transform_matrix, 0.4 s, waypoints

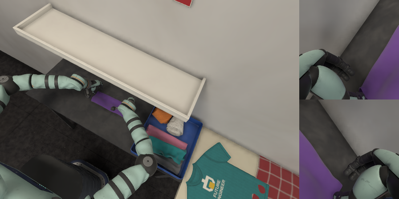R 634 -122 852, -3 -1 -100, 98 22 -3, 32, tips 12 17 105, 18 62 105, 4 62 105. L 630 115 853, -3 1 -100, -98 22 3, 32, tips 13 -17 105, 18 -62 105, 3 -62 105. Base. Camera 274 -325 1776, 45 11 -89, 45 -88 12
right matrix: -0.215 0.976 -0.032 0.634 0.977 0.215 -0.011 -0.122 -0.004 -0.034 -0.999 0.852; gripper: 0.032; thumb: 0.012 0.017 0.105; index: 0.018 0.062 0.105; middle: 0.004 0.062 0.105
left matrix: -0.220 -0.975 -0.033 0.630 -0.976 0.219 0.010 0.115 -0.002 0.034 -0.999 0.853; gripper: 0.032; thumb: 0.013 -0.017 0.105; index: 0.018 -0.062 0.105; middle: 0.003 -0.062 0.105
base: 0.000 0.000 0.000

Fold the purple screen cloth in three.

right matrix: -0.575 0.818 -0.005 0.630 0.818 0.575 0.017 -0.123 0.017 0.006 -1.000 0.853; gripper: 0.034; thumb: 0.013 0.016 0.105; index: 0.018 0.063 0.105; middle: 0.004 0.063 0.105
left matrix: -0.580 -0.815 -0.001 0.627 -0.815 0.580 -0.017 0.117 0.015 -0.009 -1.000 0.853; gripper: 0.033; thumb: 0.013 -0.016 0.105; index: 0.017 -0.062 0.105
